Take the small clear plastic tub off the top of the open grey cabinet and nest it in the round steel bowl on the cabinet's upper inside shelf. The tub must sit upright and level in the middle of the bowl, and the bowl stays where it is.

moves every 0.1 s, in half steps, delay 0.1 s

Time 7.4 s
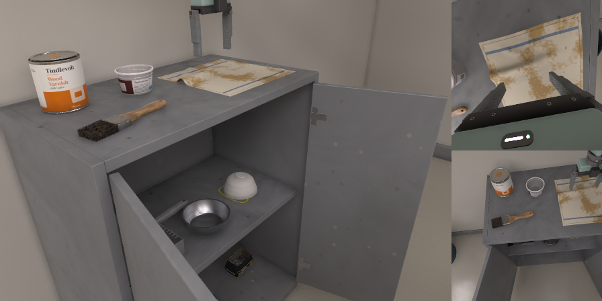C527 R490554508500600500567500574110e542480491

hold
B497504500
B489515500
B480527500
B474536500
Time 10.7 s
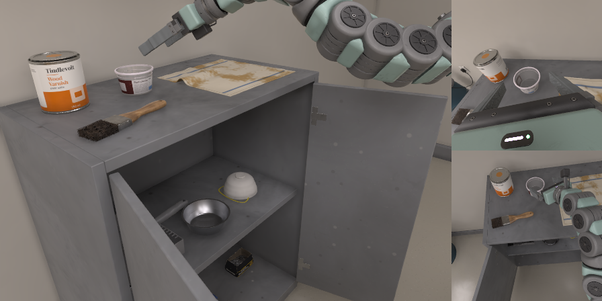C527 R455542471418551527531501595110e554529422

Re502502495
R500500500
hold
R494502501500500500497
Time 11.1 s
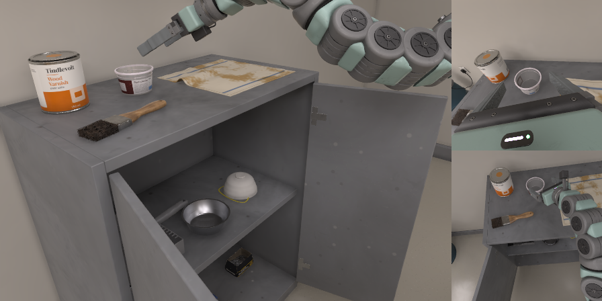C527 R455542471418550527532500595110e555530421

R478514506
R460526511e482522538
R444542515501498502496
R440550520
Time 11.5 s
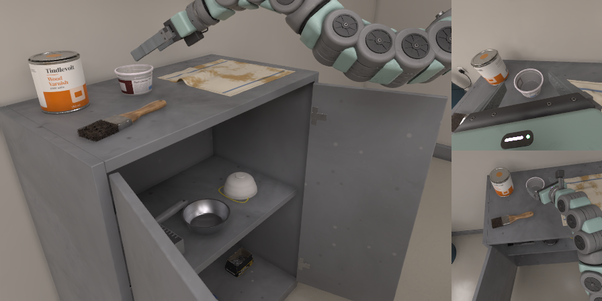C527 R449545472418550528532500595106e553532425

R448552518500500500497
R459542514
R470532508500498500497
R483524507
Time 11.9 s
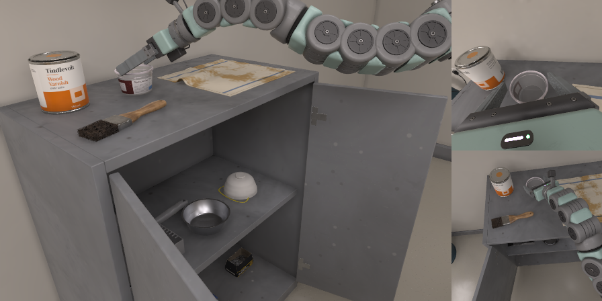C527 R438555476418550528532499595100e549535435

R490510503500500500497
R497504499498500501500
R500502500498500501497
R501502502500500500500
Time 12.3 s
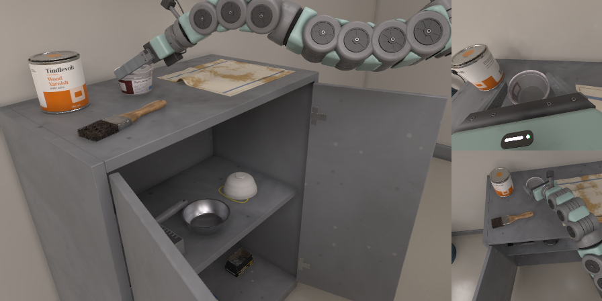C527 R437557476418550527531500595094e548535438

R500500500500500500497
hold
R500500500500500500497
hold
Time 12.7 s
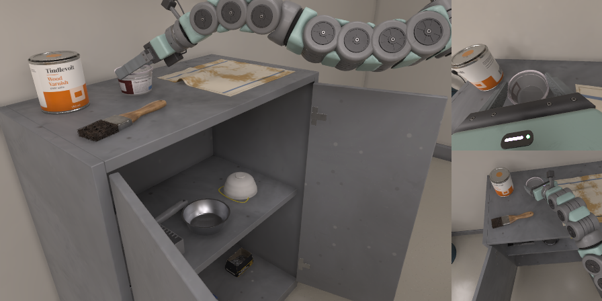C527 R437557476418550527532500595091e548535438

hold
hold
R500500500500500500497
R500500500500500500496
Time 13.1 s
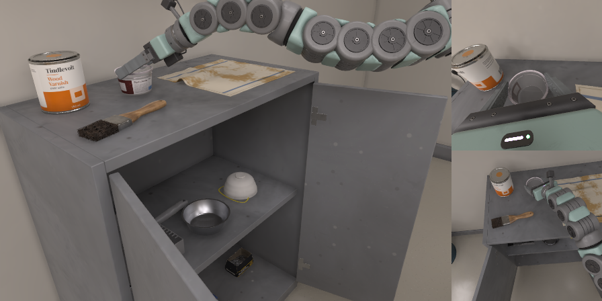C527 R437557476418550527532500595088e548535438

R500500500500500500509
R500500500500500500497
hold
hold
R500500500500500500496
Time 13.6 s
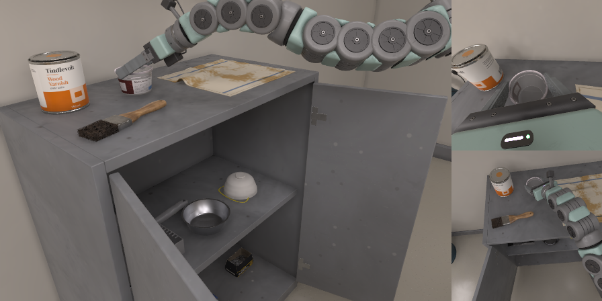C527 R437557476418550527531500595087e548535438

R500500500500500500509
R500500500500500500497
R500500500500500500496
R500500500500500500509
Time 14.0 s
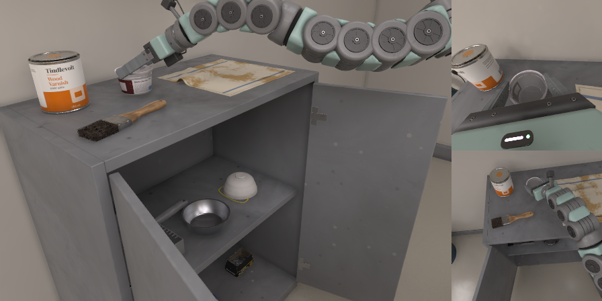C527 R437557476418550527531500595084e548535438

hold
hold
R503486496
R505466493
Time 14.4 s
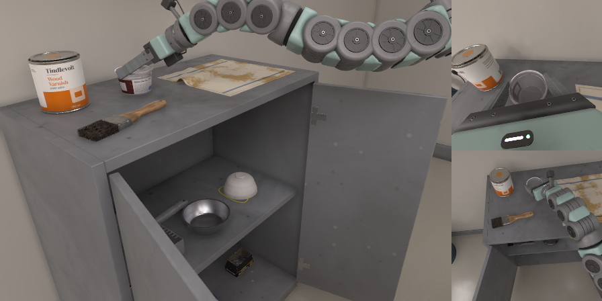C527 R437557476418550527532500595084e548535438

R512454468500496500500
R525458438500492500500
R539474414500488500500
R544490402500486500500e521516403
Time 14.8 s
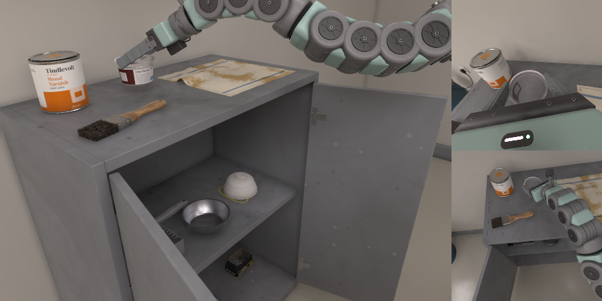C527 R441548467416549524527500596085e549533432

R545500397501486497500
R547502396501486497500
R547502396501486497500
R547502396500486500500
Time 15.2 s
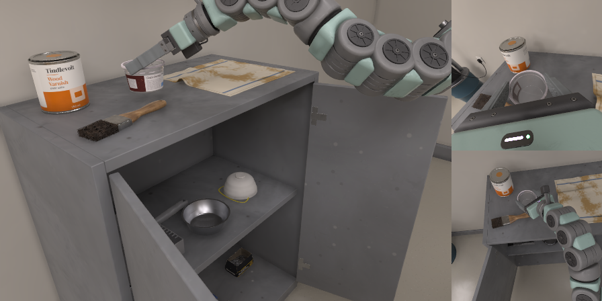C527 R450548446415550514517500599085e555535411

R545502392500484500500
R548502393502484499500
R548502393501484497500e533526431
R546500394499486498500e534526437
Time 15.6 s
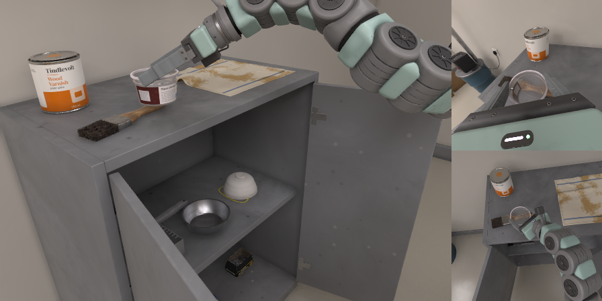C527 R461548424413550505505500600085e563535392

R546496394500484500500e541510434
R547500391500484500500e545500429
R546502394502484499500e547500432
R545502397502484499500
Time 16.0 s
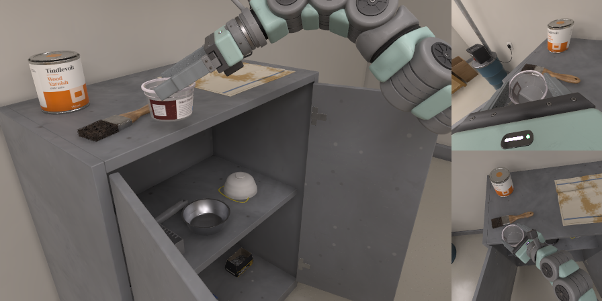C527 R471548403413550495495500600085e571538378

R538502412499486498500
R529500433499490498500
R516500459
hold
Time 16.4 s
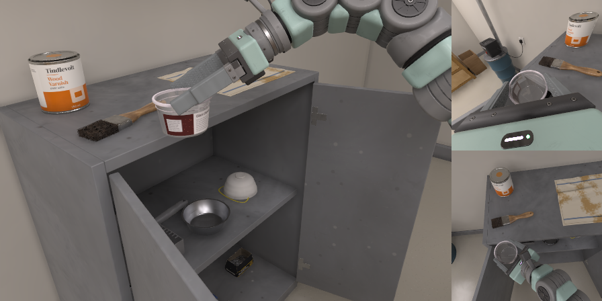C527 R478548386414550488486500599085e579538368

hold
hold
hold
R500502500
R500514500e502512499
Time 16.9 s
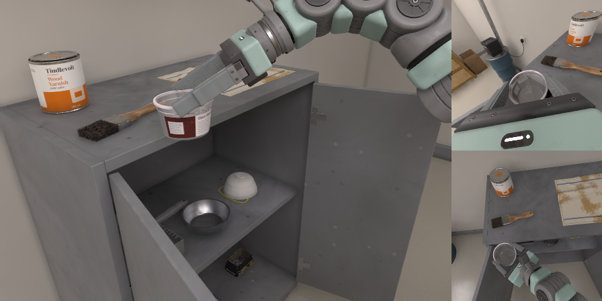C527 R478548385415551488486500599085e580539367

R500530500e502530499
R502542499e502542499
R500542500e502544499
R500532500e500534500
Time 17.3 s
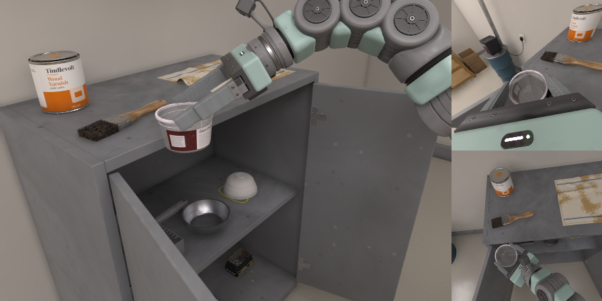C527 R478555385415551488486500599085e580544367

R500516500
hold
hold
R500524500
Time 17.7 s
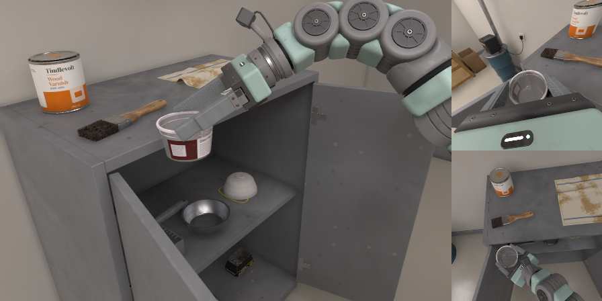C527 R478558385415551488486500599085e580548367

R500550500
R501576502
R501594502e527570519
R500606509e529580527
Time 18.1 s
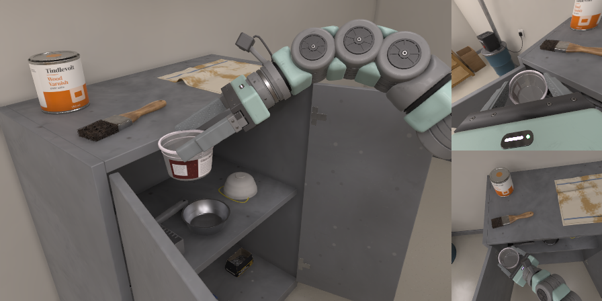C527 R478569385415551488486500599085e583554368

R501608513e529572527
R502606520e526562526
R502606524e521560529
R501604534e516560537
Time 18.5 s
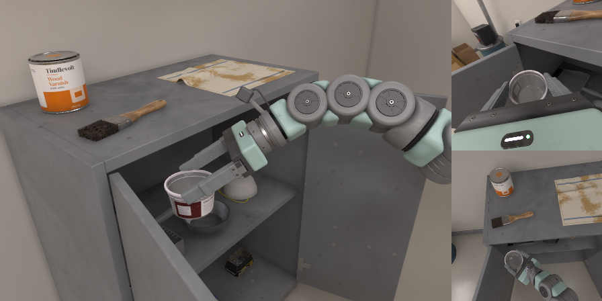C527 R478592388414550488486500599085e589569373

R499600539e513560543
R501598550e508558551
R501596559e506558556
R499586572500506500500e505552554
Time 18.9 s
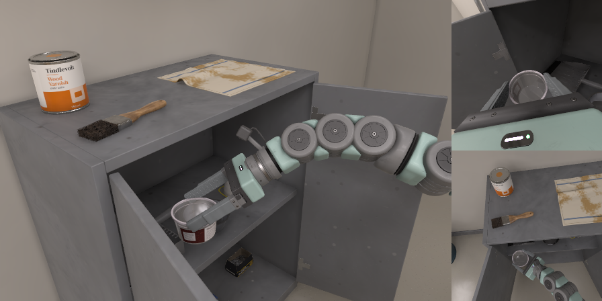C527 R478613397414550488486500599085e591581382

R498578579500512500500e503542546
R499570588501520502500e503534537
R500566594502524499500e501530534
R499554601502526499500e495524535
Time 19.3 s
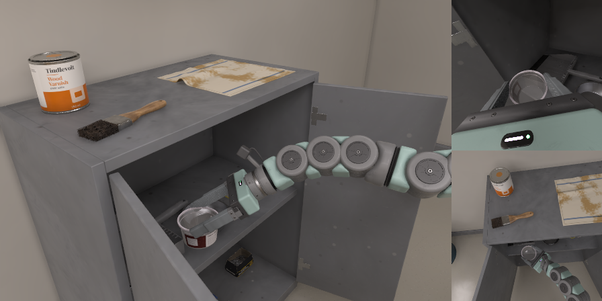C527 R478630413413550496496500600085e592591392

R499546604500526500500e491518537
R499540608500524500500
R500532610500524500500
R501528612502522499500
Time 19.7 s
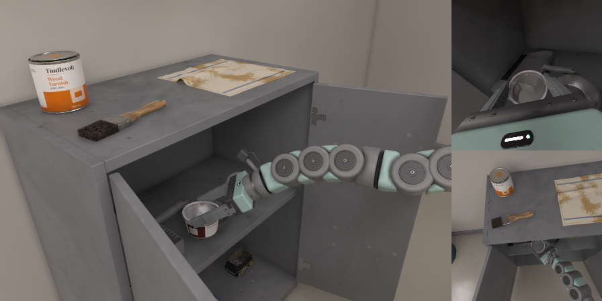C527 R477639435414550511513501599085e590595401

R501522612502522499500
R501518605500520500500
R499510597500518500500
R502506577500514500500
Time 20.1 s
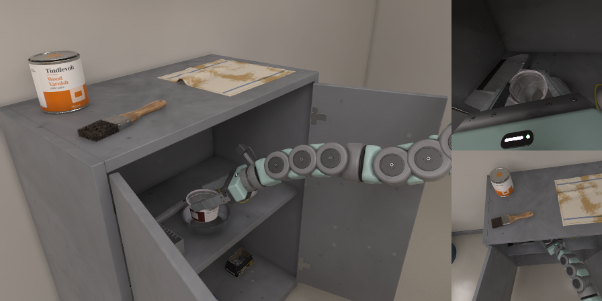C527 R477644458417550524528500596085e587597412

R503506554499510498500
R501504527
hold
hold
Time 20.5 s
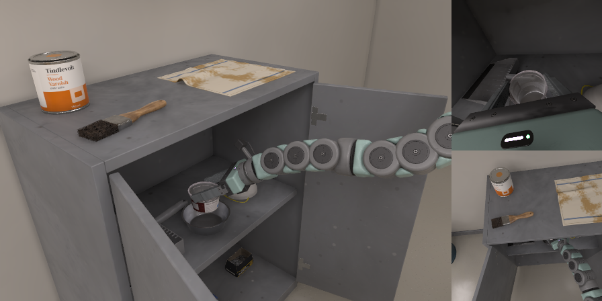C527 R477645468419550529534500594085e584596418

hold
R500498500
hold
R500498500
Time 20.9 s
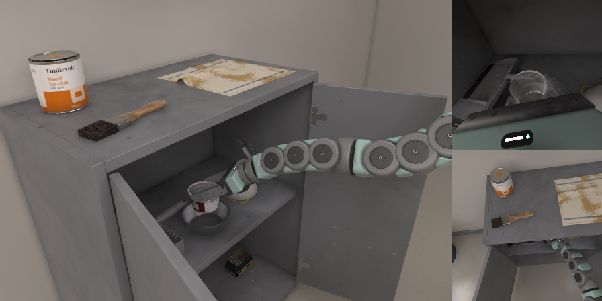C527 R478645468419550529534500594085e584596418

hold
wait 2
R500516500
R499536498
R501550497
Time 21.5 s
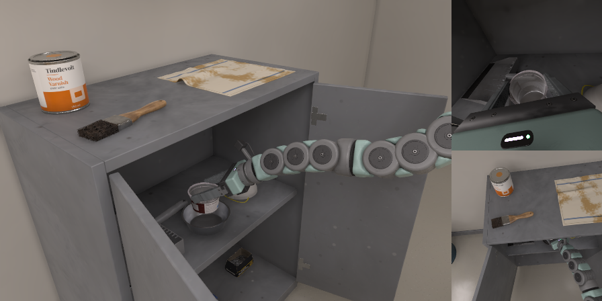C527 R477647468419550529534500594085e584596418

R502554499
R502550499
R502542499
R500528500
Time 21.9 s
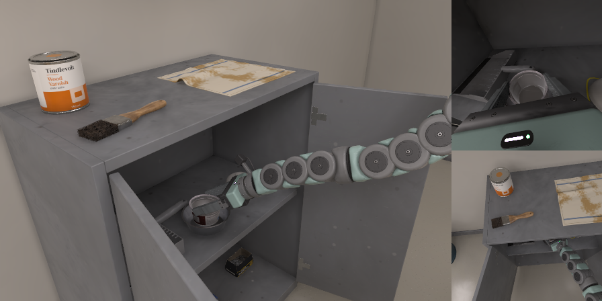C527 R478657468419550529534500594085e584600423

R500520500
R501510502
hold
hold
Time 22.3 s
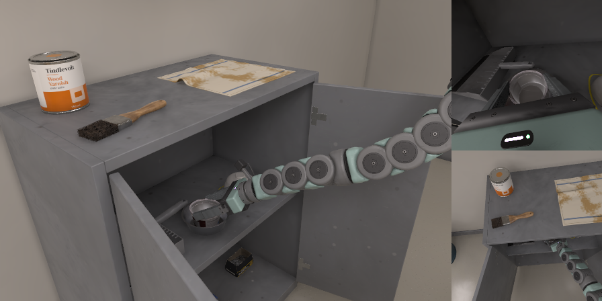C527 R477661468419550529534500594085e584601425

hold
hold
R502502499500500500514
hold
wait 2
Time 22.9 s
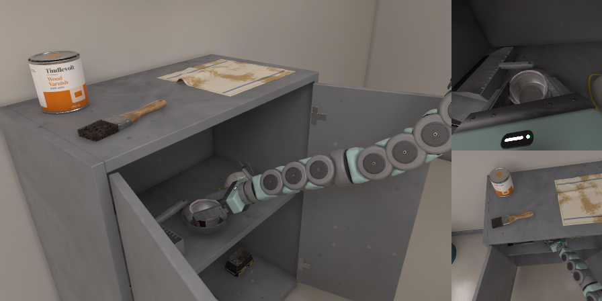C527 R478661468419550529534500594086e584601425

hold
hold
R500496500
R510484497
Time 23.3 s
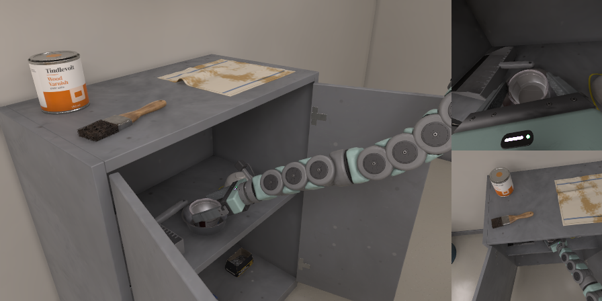C527 R478661468419550529534500594099e584601425

R524468489
R545450482e539498439
R563442478500500500511
R579444474
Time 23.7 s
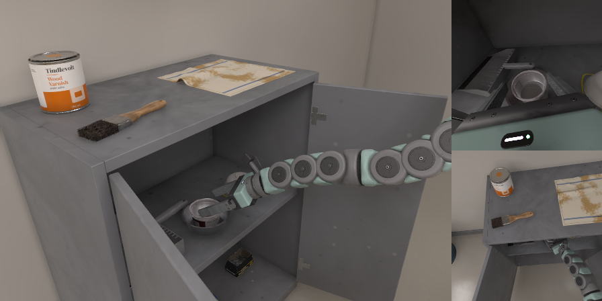C527 R484653465419550529534500594099e589601418

R590454468
R595466465
R594476463
R577482470
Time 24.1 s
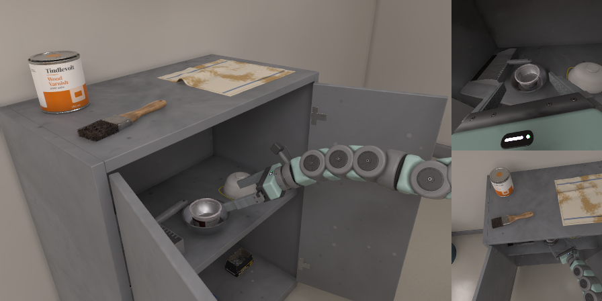C527 R504644459419551529534500594110e604601403

R555488476
R528492489
hold
R498498501
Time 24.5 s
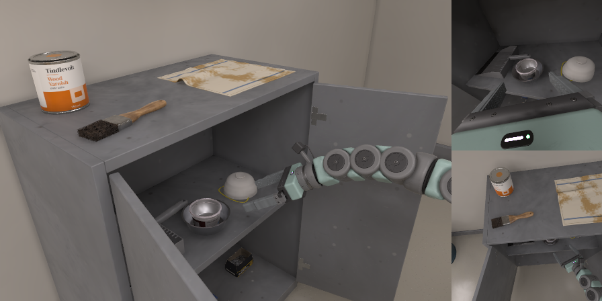C527 R514642454419551529534500594110e616601397

hold
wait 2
R500500500
R500502500
hold
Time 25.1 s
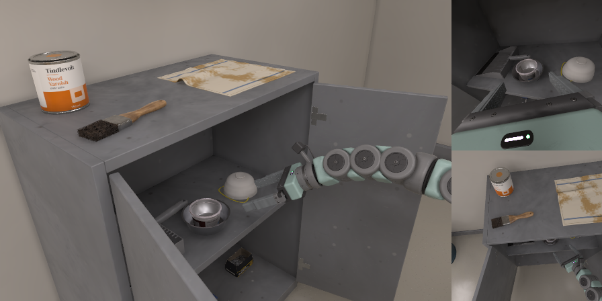C527 R514642455419550529534500594110e616601397

hold
hold
hold
hold
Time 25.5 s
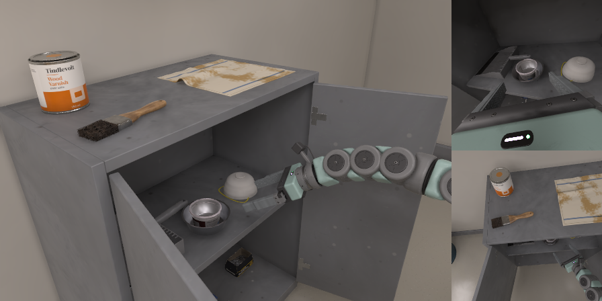C527 R514642455419550529534500594110e616601397

hold
hold
hold
hold
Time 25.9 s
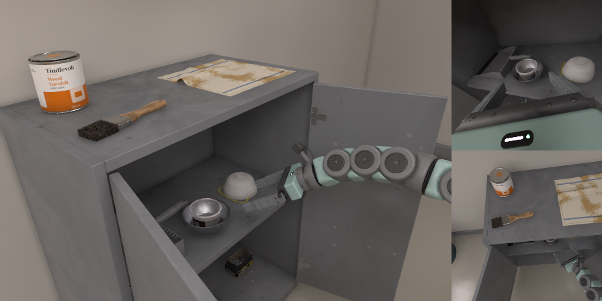C527 R514642455419550529534500594110e616601397

done
